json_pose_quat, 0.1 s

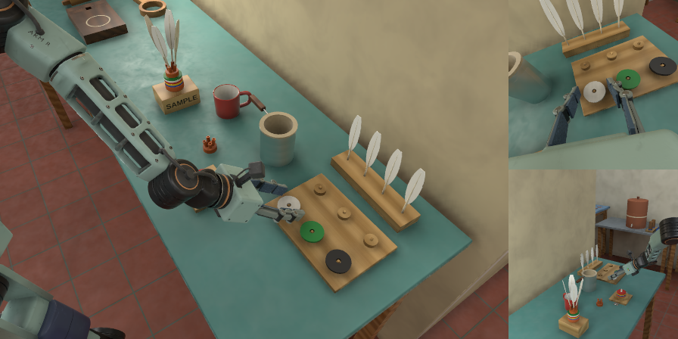R 536 358 43, 67 39 -63, 50 -87 1, 63. Base. Camera 504 -118 693, -5 65 -75, 100 7 0
{"arm": {"position": [0.536, 0.358, 0.043], "rotation": [0.108, -0.871, -0.236, -0.417], "gripper": 0.063}, "base": [0.000, 0.000, 0.000]}

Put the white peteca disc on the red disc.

{"arm": {"position": [0.535, 0.358, 0.043], "gripper": 0.044}}
